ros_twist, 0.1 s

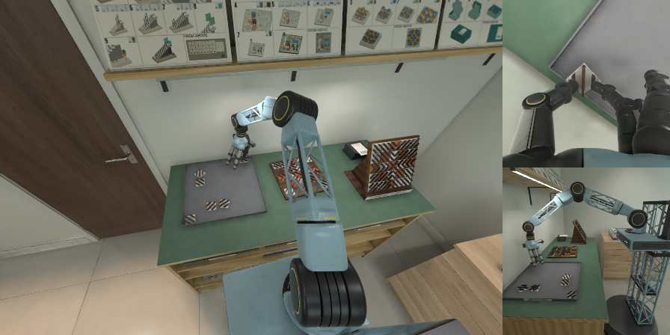R 895 24 76, 0 0 -100, -61 79 0, 21, tips 0 -26 176, 30 107 170, 0 19 179, -30 107 170. Base. Head -14 47. Camera 18 184 921, 66 -17 -73, -24 -97 0

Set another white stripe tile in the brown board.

twist: {linear: {x: -0.065, y: -0.193, z: 0.063}, angular: {x: 0.00, y: -0.01, z: -0.63}}
gripper: {position: 0.006}
thumb: {thumb_x: 0.000, thumb_y: 0.000, thumb_z: 0.000}
index: {index_x: 0.000, index_y: -0.039, index_z: 0.016}
middle: {middle_x: 0.000, middle_y: 0.000, middle_z: 0.000}
ring: {ring_x: 0.000, ring_y: -0.041, ring_z: 0.017}
cmd_vel: {linear: {x: 0.000, y: 0.000}, angular: {z: 0.00}}
head: {pan: 0.00, tilt: 0.00}
